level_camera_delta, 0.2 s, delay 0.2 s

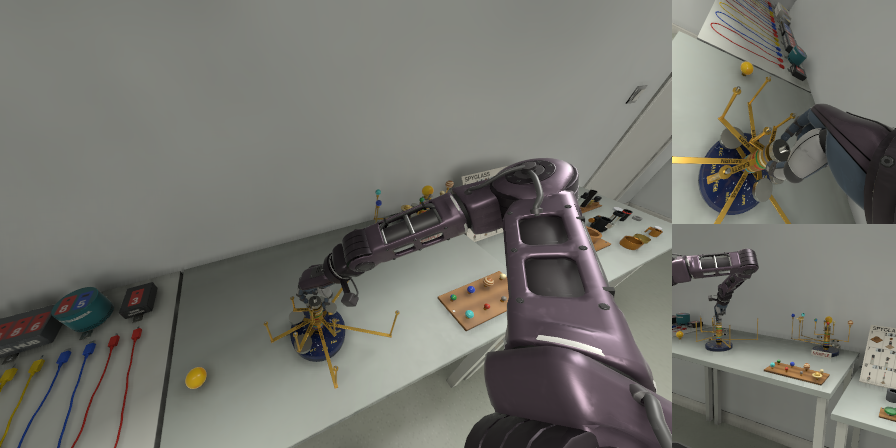R -50 480 303, 1 100 -1, -98 1 20, 20, tips 13 17 104, 12 62 105, 5 37 56, -8 34 49, -18 34 44. Base. Camera 636, 0 63 78, 100 0 0

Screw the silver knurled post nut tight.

R500499502501445500501t499499501i500500500m500499506r500499505l501499505 B500500500
